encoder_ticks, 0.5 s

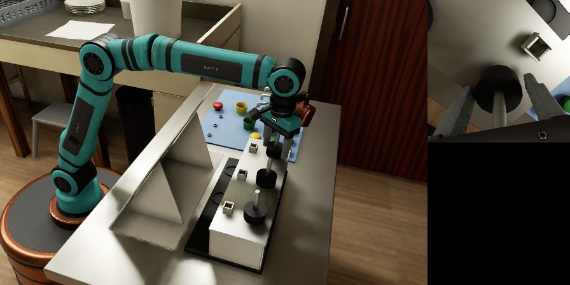R joints 3 19 71 0 89 -57, 851 -37 140, 0 0 -100, -81 59 0, 64. Base. Camera 913 -887 748, -23 78 -58, 95 31 3
2078,2265,2860,2047,3062,1404,64,0,0,2048

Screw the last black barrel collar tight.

2078,2267,2858,2047,3067,674,64,0,0,2048
